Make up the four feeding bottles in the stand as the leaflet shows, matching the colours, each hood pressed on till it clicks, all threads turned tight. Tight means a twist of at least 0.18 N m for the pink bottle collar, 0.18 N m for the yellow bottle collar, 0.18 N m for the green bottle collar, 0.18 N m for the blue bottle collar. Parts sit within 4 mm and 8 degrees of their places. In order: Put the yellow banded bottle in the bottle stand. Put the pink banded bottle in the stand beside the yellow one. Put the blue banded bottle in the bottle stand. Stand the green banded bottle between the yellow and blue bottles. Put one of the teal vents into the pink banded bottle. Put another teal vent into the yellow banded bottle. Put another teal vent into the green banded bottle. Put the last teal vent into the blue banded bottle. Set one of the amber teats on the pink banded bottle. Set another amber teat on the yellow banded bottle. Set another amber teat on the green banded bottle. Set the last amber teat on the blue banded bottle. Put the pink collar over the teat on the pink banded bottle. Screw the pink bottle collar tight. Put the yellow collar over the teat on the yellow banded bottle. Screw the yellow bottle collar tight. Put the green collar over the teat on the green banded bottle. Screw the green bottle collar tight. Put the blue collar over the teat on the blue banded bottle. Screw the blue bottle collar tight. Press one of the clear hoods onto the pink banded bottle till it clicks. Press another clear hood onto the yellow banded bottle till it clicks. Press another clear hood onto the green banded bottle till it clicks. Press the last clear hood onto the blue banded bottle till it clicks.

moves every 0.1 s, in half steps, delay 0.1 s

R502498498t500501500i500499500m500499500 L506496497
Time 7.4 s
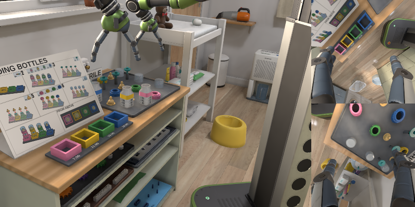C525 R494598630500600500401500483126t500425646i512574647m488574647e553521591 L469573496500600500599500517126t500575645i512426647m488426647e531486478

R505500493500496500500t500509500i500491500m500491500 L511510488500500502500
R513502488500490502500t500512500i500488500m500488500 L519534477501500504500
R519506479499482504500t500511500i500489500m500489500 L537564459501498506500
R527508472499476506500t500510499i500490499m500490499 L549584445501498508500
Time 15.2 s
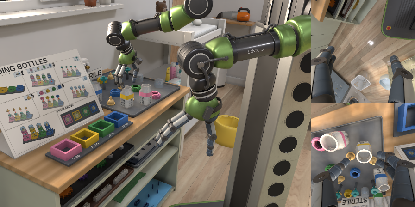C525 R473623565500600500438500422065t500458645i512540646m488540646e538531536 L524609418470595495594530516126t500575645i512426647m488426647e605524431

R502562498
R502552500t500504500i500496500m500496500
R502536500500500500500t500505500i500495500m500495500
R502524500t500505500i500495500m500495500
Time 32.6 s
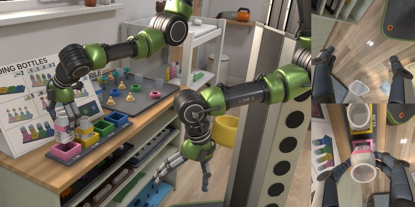C525 R431621462500600500586499448045t500469645i512531646m488531646e513550505 L524639418470595495594530516126t500575645i512426647m488426647e605554431

hold
R501500504
hold
hold
R502498502
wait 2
R502512500
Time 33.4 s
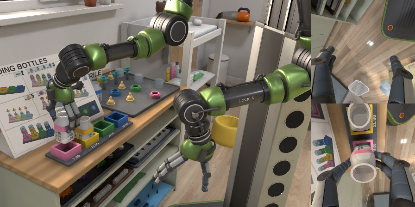C525 R431622462500600500586499448045t500469645i512531646m488531646e513550506 L524639418470595495594530516126t500575645i512426647m488426647e605554431

R504528499
R504544499500500502500
R502552500
R500548500
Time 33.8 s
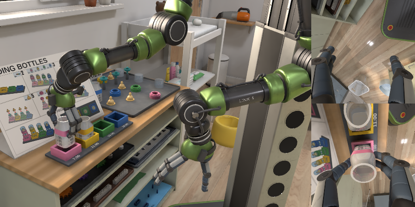C525 R431628462500600500586500448045t500469645i512531646m488531646e511549504 L524639418470595495594530516126t500575645i512426647m488426647e605554431

R500540500
R502528502
R502518502
R502508502
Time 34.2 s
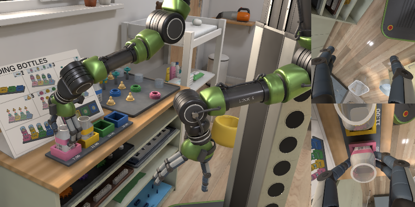C525 R431634462500600500586500448045t500469645i512531646m488531646e509547503 L524639418470595495594530516126t500575645i512426647m488426647e605554431

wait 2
R502500502t500512497i500490498m500490498
Rt500504499i500496499m500496499
Rt500499500i500501500m500501500
Rt500498500i500502500m500502500
Rt500498500i500503500m500503500
Ri500502500m500502500
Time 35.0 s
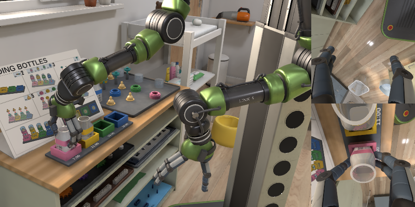C525 R431635462500600500586500448050t500466645i512533646m488533646e509547503 L524639418470595495594530516126t500575645i512426647m488426647e605554431

R502496502t500497500i500504500m500504500
R500476500m500503500
R502452500t500497500
R500428500
R503418508t500495501i500504501m500504501
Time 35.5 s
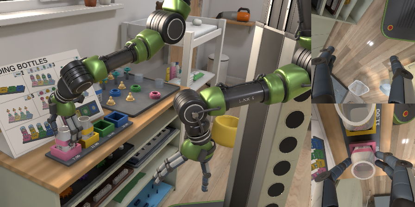C525 R431630462500600500586500448055t500464645i512536646m488536646e512549504 L524639418470595495594530516126t500575645i512426647m488426647e605554431

R503426538t500495501
R504442572500502500500i500504500m500504500
R505464608502504498500
R506480628500506498500
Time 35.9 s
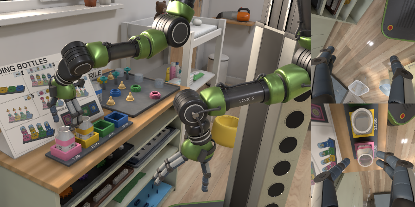C525 R431618469499600500585500448064t500459646i512540647m488540647e517553512 L524639418470595495594530516126t500575645i512426647m488426647e605554431

R507490638500506500500
R507494640500506500500
R507494638502506500500
R507494638502506500500
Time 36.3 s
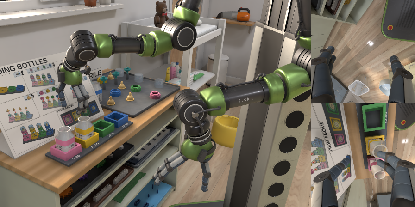C525 R432616493500600499583500445065t500459646i512540646m488540646e525558523 L524639418470595495594530516126t500575645i512426647m488426647e605554431

R507494638
R507494638500504502500
R507494638500506500500
R507494638502506500500
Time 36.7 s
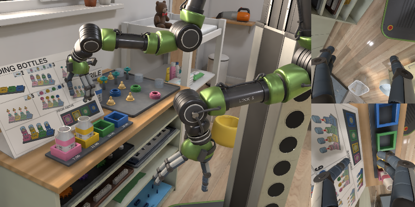C525 R433615517500600499582500443065t500459646i512541646m488541646e531560530 L524639418470595495594530516126t500575645i512426647m488426647e605554431

R507494638502506500500
R507494638502506502500
R507496638502506502500
R507496638502506500500
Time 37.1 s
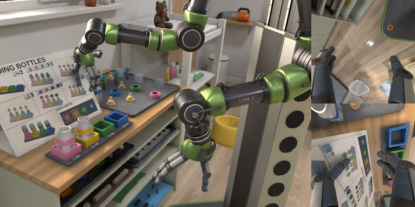C525 R434615541500600499580500440064t500460646i512541646m488541646e534561534 L524639418470595495594530516126t500575645i512426647m488426647e605554431

R507496638500506500500t500498500
R507498636
R506506618502504500500
R505514594502504502500
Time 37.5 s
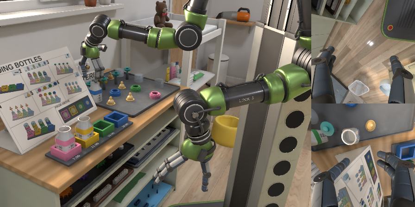C525 R435614562500600499578499437065t500458646i512541646m488541646e533560537 L524639418470595495594530516126t500575645i512426647m488426647e605554431

R504522556
R504528526t500501500
R503524506
R502516500
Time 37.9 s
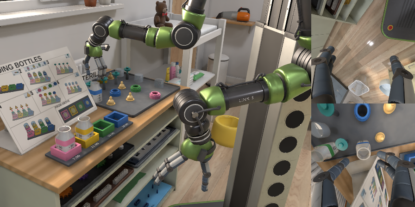C525 R435618574500600499577500436066t500458646i512541646m488541646e532560539 L524639418470595495594530516126t500575645i512426647m488426647e605554431

hold
hold
hold
hold
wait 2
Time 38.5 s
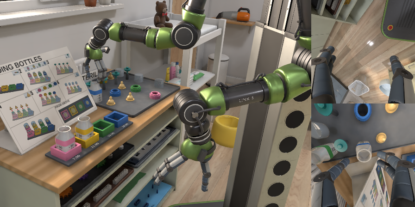C525 R435620574500600500577500436065t500459646i512541646m488541646e532560539 L524639418470595495594530516126t500575645i512426647m488426647e605554431

R504498497
hold
R502498498
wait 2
R504516499500500498500t500502500i500498500m500498500
R504534497t500507499i500494500m500494500
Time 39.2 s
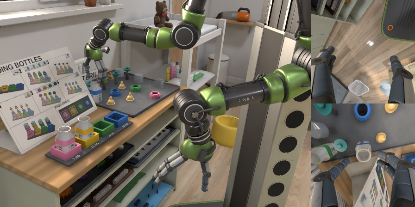C525 R435620574500600500577500436065t500459646i512541646m488541646e532560539 L524639418470595495594530516126t500575645i512426647m488426647e605554431

R504556497t500503500i500498500m500498500
R502564500t500509499i500493500m500493500
R504562499t500498500i500501500m500501500
R502550500t500504500i500496500m500496500
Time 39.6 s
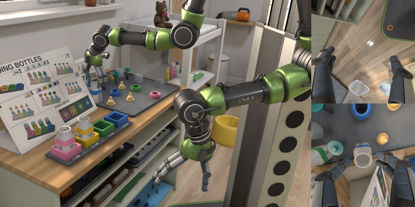C525 R435630574501600500577499436054t500465645i512536646m488536646e530560539 L524639418470595495594530516126t500575645i512426647m488426647e605554431

R502536500t500504500i500495500m500495500
R502522500t500505500i500495500m500495500
Rt500505500i500495500m500495500
R502504500t500500501i500499500m500499500
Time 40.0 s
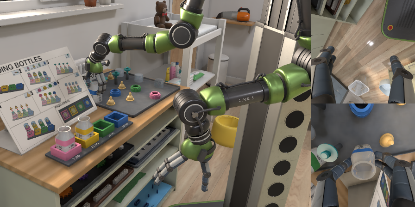C525 R435636574501600500577499436048t500468645i512532647m488532647e529559540 L524639418470595495594530516126t500575645i512426647m488426647e605554431

Rt500506499i500495499m500495499
Rt500512497i500491498m500491498
R502500500t500517495i500488497m500487497
Ri500488498
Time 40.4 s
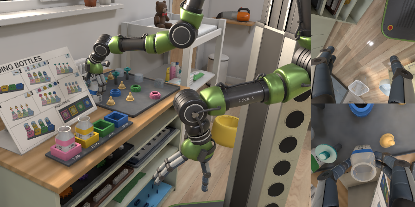C525 R435636574501600500577500436045t500469645i512531646m488531646e529559540 L524639418470595495594530516126t500575645i512426647m488426647e605554431

Rt500516496i500487498m500487498
R504496499
R505480495
R510462486
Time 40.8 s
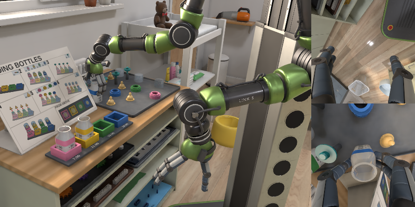C525 R436636574501600500577499436045t500470645i512531647m488531647e530560539 L524639418470595495594530516126t500575645i512426647m488426647e605554431

R527450458500498500500
R549450429500494500500
R566458408500492500500
R571464399500492500500
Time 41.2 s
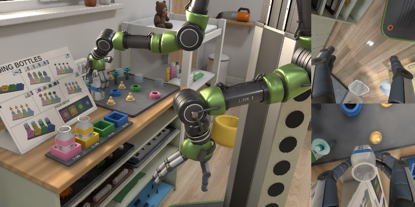C525 R441629566500600500578500438045t500470645i512531647m488531647e536561537 L523639418470595495594530516126t500575645i512426647m488426647e605554431

R571470397500494500500
R569472398500494500500
R569474398498492500500
R571474397498492498500
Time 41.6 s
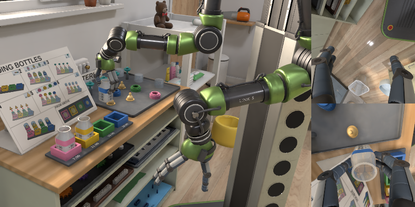C525 R454623546500600501581501441045t500470645i512531647m488531647e555562534 L524639418470595495594530516126t500575645i512426647m488426647e605554431

R571474397498492498500
R571474397500494498500
R571474397498494500500
R569474398498494500500
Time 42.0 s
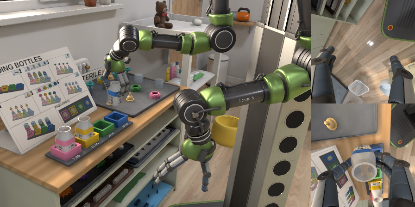C525 R466618528500600501583501445045t500470645i512531647m488531647e565560538 L524639418470595495594530516126t500575645i512426647m488426647e605554431

R562476407498494498500
R554480420498494498500
R542484438
R530490455498496498500
